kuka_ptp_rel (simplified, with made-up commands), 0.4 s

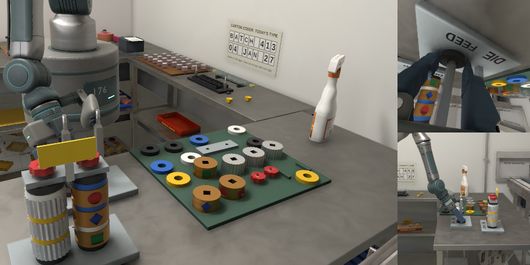R joints 50 54 108 103 28 -141, 508 -391 42, 60 0 -80, 11 99 9, 50. Torso joints 249. Camera 1083 -844 477, -48 78 -41, 83 55 7

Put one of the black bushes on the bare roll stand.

PTP_REL {A1 -0.08, A2 0.03, A3 -0.04, A4 -0.05, A5 -0.23, A6 0.10}
GRIP(64.8)
